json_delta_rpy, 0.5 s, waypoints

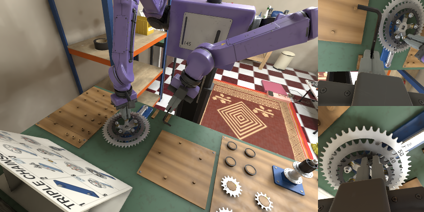R 462 -208 68, 0 0 -100, -90 43 0, 9. L 430 -18 178, 16 -31 -94, 4 -95 32, 5. Base. Camera 840 99 546, -70 -28 -65, -43 90 8

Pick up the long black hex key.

{"right": {"position": {"x": 0.1, "y": -0.4, "z": 0.5}, "rotation": {"roll": -0.4, "pitch": -0.3, "yaw": -25.5}, "grip": 0.00}, "left": {"position": {"x": 0.2, "y": 0.2, "z": 0.0}, "grip": 0.00}}
